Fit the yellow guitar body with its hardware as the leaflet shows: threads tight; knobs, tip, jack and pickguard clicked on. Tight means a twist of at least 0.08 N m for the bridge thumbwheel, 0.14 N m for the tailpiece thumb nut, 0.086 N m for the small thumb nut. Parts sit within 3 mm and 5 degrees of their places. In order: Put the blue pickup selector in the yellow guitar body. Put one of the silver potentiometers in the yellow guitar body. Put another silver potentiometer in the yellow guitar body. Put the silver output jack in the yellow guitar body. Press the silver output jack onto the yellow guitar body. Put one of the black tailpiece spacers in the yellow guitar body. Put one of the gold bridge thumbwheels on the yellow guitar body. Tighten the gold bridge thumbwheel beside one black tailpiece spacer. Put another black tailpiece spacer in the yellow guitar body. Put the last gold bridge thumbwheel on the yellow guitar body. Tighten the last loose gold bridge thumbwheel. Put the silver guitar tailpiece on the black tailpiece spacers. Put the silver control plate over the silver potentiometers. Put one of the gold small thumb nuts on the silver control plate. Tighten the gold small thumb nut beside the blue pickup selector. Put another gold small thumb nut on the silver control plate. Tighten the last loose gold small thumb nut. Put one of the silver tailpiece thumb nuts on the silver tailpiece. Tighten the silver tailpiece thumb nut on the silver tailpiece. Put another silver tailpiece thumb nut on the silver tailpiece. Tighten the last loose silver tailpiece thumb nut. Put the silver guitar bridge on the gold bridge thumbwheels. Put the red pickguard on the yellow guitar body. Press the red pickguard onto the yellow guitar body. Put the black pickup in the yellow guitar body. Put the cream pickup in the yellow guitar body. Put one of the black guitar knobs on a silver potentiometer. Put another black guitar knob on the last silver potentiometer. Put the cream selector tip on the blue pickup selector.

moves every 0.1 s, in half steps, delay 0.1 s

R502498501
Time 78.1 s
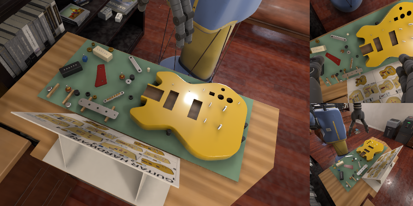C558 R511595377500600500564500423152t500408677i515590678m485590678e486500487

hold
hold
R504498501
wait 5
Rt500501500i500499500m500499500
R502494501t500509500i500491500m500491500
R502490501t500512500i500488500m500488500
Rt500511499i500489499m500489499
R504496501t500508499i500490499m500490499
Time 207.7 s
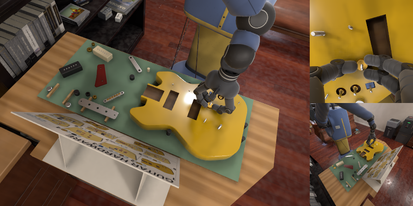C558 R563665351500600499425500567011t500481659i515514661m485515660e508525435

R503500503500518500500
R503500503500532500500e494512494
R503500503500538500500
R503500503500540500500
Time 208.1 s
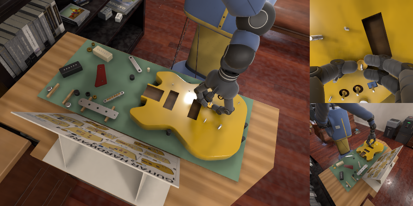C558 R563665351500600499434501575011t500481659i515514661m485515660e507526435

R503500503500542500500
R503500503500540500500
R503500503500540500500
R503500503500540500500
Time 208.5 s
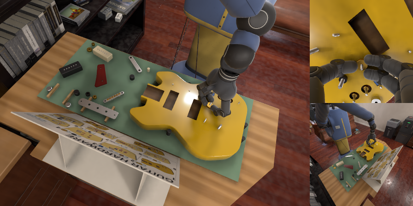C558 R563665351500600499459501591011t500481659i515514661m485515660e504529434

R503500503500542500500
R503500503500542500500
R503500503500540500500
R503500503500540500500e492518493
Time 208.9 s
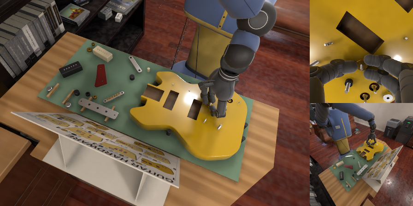C558 R563665351500600499487501599011t500481659i515514661m485515660e501533433

R503500503500542500500
R502498501500488500500
hold
hold
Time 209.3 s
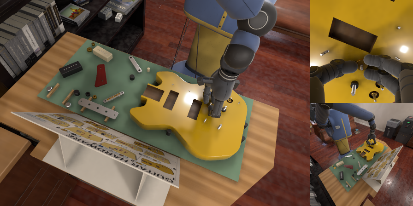C558 R563664351500600499502501600011t500481659i515514661m485515660e500534433

Rm500487492
hold
R502500501500502500500
R501500503500510500500
R501502503499514502500
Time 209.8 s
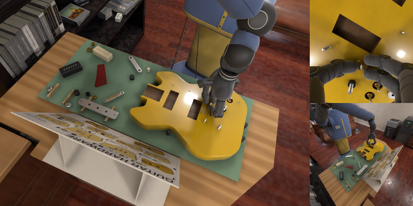C558 R563664351500600499496501600011t500482659i515514661m485516660e500534433

hold
hold
R502500501t500512494i500489493m500488494
R502498501t500505497i500495497m500495497
Rt500499500i500501500m500501500
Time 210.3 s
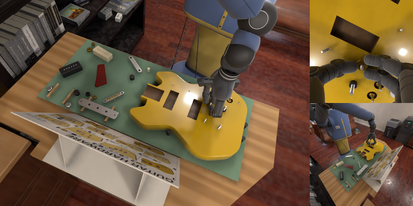C558 R563664351500600499502501600011t500481659i515514661m485516660e500535432

Rt500498500i500502500m500502500
Rt500496500i500504500m500504500
Rt500495500i500505500m500505500
R504494501t500498500i500506500
R504488501i500504499m500502500
R502486501t500501500i500502499
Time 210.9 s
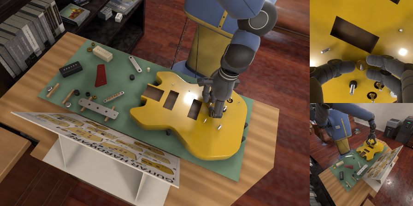C558 R563664351500600499502501600020t500477659i515519661m485520660e500534432

R497486501i500500499
R480482503500504500500
R457478508501510498500
R421482513501516498500
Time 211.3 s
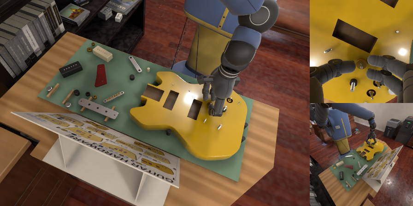C558 R561661351499600499503501600021t500478658i515521660m485521660e499533434

R395490516502520501500
R379496519502522501500e432502542
R379498519500522500500e433502544
R377496518500522500500
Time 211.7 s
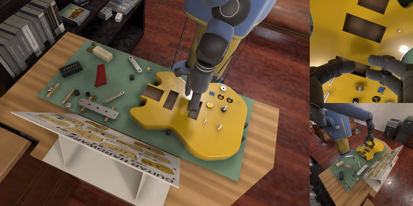C558 R541659354500600500517500599021t500478659i515521660m485521660e486533442

R381498520502522501500
R379498519501522503500
R377498518501524503500
R377498518501524503500e449510543
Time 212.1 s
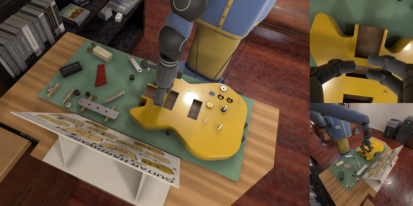C558 R514659358501600500533500595021t500478659i515521660m485521660e471534453

R379500519500522500500e454510541
R381498518500522500500
R379496519501522503500
R379496519501522503500
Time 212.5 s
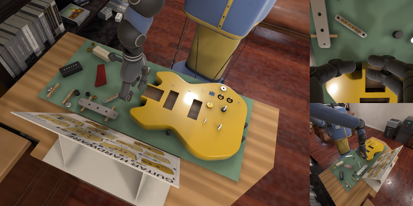C558 R488659362501600500548499588021t500478659i515521660m485521660e460536463

R379498519501524503500e466516530
R379502519499524502500e463528527
R384508516499522502500e453548524
R399532517501520503500e457558514
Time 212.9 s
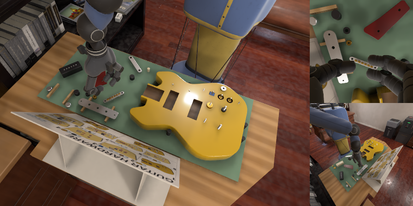C558 R462660365501600500562499578021t500478659i515521660m485521660e452539471

R419550512501520503500e467554503
R456554506501514503500e481544493
R487542502499506502500e488532492
R501522503499502502500
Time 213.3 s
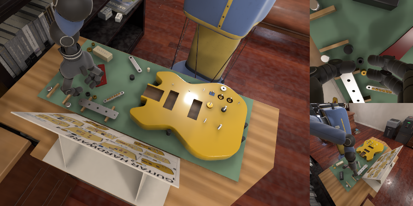C558 R444669368501600501572498569021t500478659i515521660m485521660e445549473

R503504503
R504498501
hold
hold
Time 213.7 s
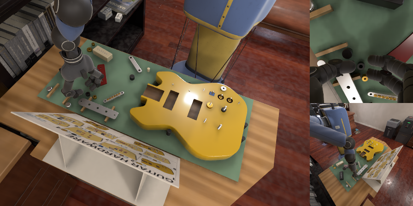C558 R444672368500600501573499568021t500478659i515521660m485521660e444551473

hold
hold
R504496499
hold
hold
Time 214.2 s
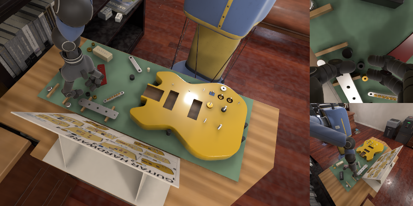C558 R444672368500600501573499569021t500478659i515521660m485521660e444551473

hold
R502500501
R502504501
R504506499
R504508499497500501500
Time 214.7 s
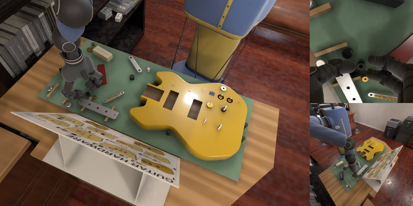C558 R444673368500600501573499569021t500478659i515521660m485521660e444551473

R504508499
R504508501
R504506499
hold
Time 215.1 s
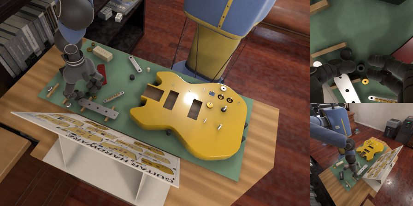C558 R444675368500600500573500569021t500478659i515521660m485521660e443553473

R502500501
hold
hold
hold
R504496501500498500500t500502500i500498500m500498500
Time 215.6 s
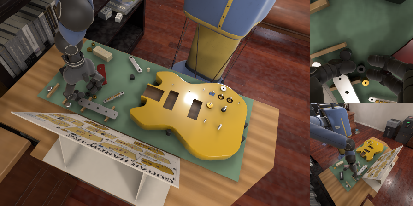C558 R444676368500600500573500569021t500478659i515521660m485521660e443553473

Rt500505500i500495500m500495500
Rm500495500
Rt500504500i500495500m500495500
Rt500503500i500495500m500495500
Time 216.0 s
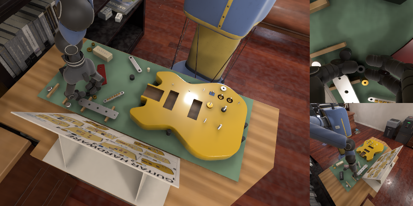C558 R444676368500600500572500569012t500482658i515517660m485517660e443553473

R504496499t500498500i500495500m500498500
Ri500495500m500499499
Ri500495500m500500499
R502496501t500501500i500498500m500499499
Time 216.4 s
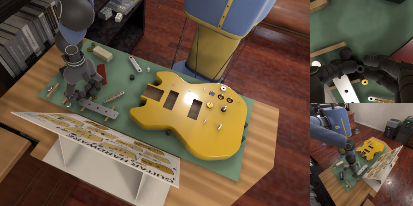C558 R444676368500600500572500569009t500481659i515511660m485515660e443553473

Rt500503499i500500499m500497499
R502494501t500506498i500499498m500495498
R502490501t500502500i500499500m500499500
R502484501t500503499i500498500m500497499
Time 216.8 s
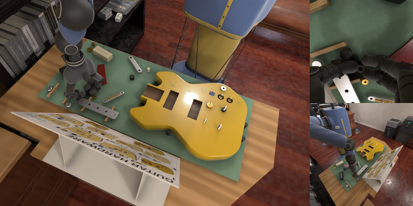C558 R444676368500600500572500569007t500482659i515509659m485515661e443553473

R504480501t500505497i500497499m500495497
R504476501i500497499
R502474501t500506497i500497499m500493497
R503482499
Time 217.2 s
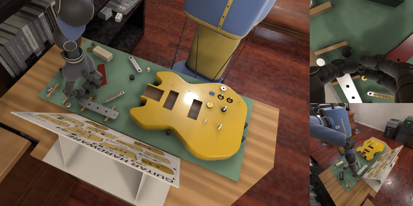C558 R444672368500600500572500569005t500483659i515506658m485515661e443551474

hold
R504496501i500499500m500492496
hold
hold
hold
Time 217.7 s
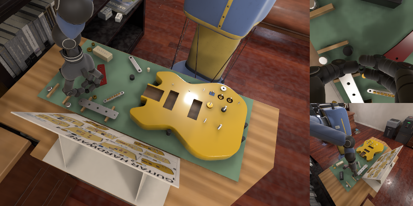C558 R444670368500600500572500569004t500483659i515504658m485516661e444550474

R504470499
R510442497
R531418490502502501500e529458491
R559416483
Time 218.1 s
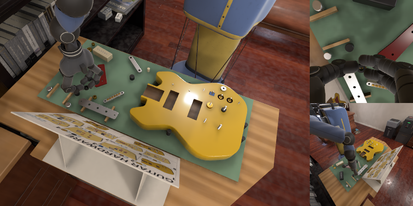C558 R445663367500600500572500569004t500483659i515504658m485516661e445548475

R590438472
R610468465
R617490463502502501500e543496445
R621496462t500506498i500499500m500491495e546498442
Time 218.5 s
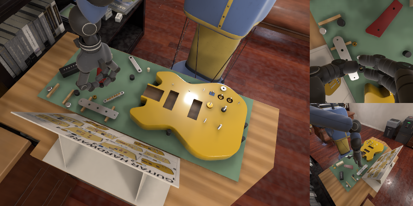C558 R465652361500600500573500568004t500483659i515504658m485516661e452540469

R621498462e546502442
R623498463501500498500
R621496464
R621498464501502498500
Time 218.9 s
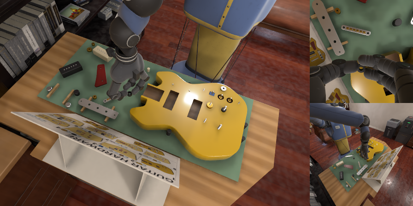C558 R487652354499600501574500568003t500484660i515503658m485516661e463539458

R621498462e561508436
R622498460e567506437
R621496462500500500500e582488442
R621498462502502501500e589484445
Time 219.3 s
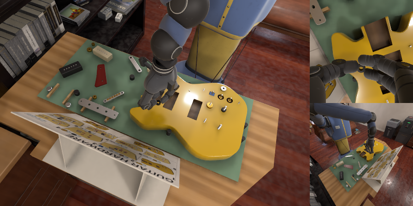C558 R515652345500600502574499567003t500484660i515503658m485516661e475540445

R621496464e586496443
R621498464e577512444
R619500463e578516447
R619500463501500498500e584518447
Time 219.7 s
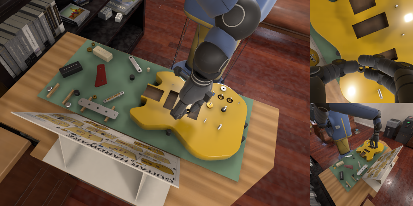C558 R540652337499600503575498566003t500484660i515503658m485516661e494538434

R614502466e583520451
R604504469500502500500
R576510476
R545514486
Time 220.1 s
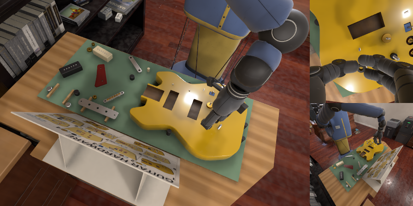C558 R563653330499600505575498566003t500484660i515503658m485516661e511541424

R518510496
hold
hold
hold
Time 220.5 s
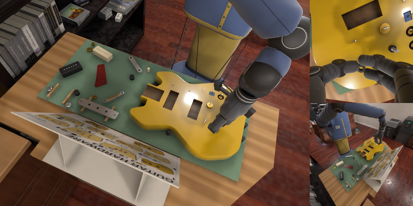C558 R566655329499600504576498566003t500484660i515503658m485516661e516543421

hold
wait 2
R499498504
hold
hold
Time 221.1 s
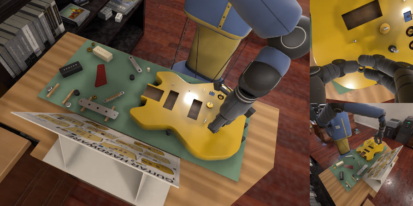C558 R566655329499600504576498566003t500484660i515503658m485516661e515543421

hold
R504500501
R505502504496500505500
R507506505494500511500
R507504505495500509500
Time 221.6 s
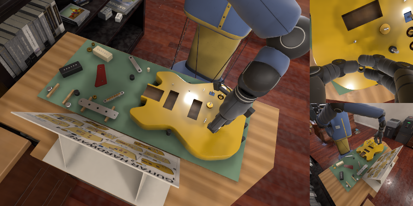C558 R566656329498600503576499565003t500484660i515503658m485516661e515543421

R505502504
hold
R499500502
R502500501
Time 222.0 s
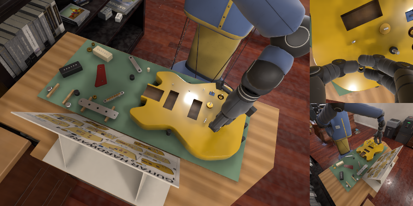C558 R567657330495600501576503565003t500484660i515503658m485516661e517542421

R502502501
R501504503
R501508503
R501508503
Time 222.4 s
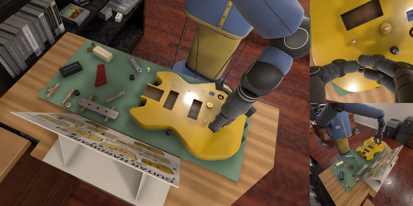C558 R567658330495600501576503565003t500484660i515503658m485516661e516543421

R502508501
R502508501
R501508503
R501508503
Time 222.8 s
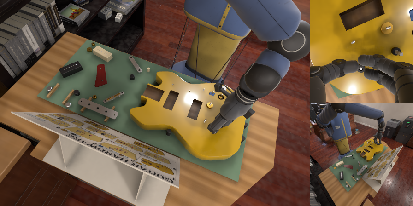C558 R567660329495600501576503565003t500484660i515503658m485516661e516544420

R501508503
R502508501
R502508501
R501508503
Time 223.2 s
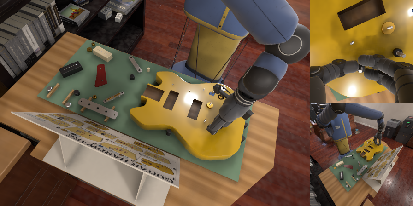C558 R567662330495600501576503565003t500484660i515503658m485516661e516545420

R501508503
R501508503
R502508501
hold
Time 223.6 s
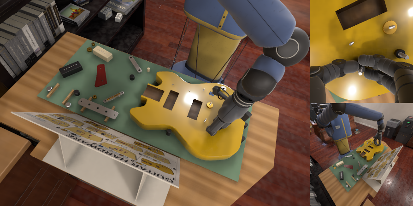C558 R567664330495600501576503565003t500484660i515503658m485516661e515547419

R501498503
hold
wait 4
R502498501500498500500t500505497m500492496
Rt500502499m500497499
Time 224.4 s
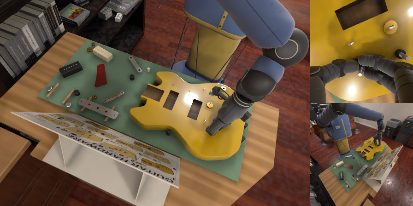C558 R567665330495600501576503565003t500484660i515503658m485516661e515547419

R502496501t500499500m500501500
Rt500498500i500502500m500502500
R501492503t500496500i500504500m500504500
R501490503t500494500i500511501m500507500
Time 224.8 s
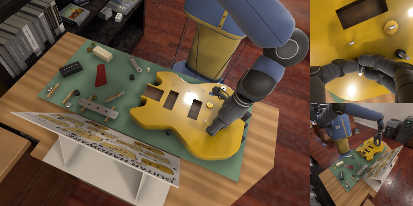C558 R567664329495600501575503566005t500483660i515503658m485516661e515547419

R501484503500502500500t500493499i500517501m500507499
R499480502t500496499i500514502m500503499
R491466507i500509501
R479454516500498500500i500504501
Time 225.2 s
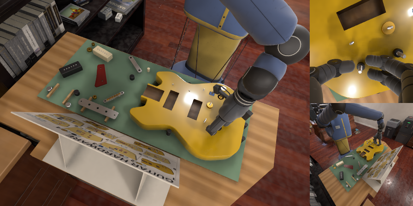C558 R567662330495600501576503565023t500476659i515518659m485523660e515545420

R451458538502494501500
R424474560503492499500
R404486574503490497500e402478557
R401494576505490498500e405480560
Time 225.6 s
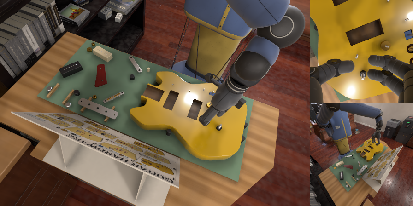C558 R557655337495600501573503568025t500475659i515522660m485523660e505539427

R404496574505490498500e409486559
R404498574505490498500e410490564
R401498576505490498500e415492568
R401498576505490498500e420492570
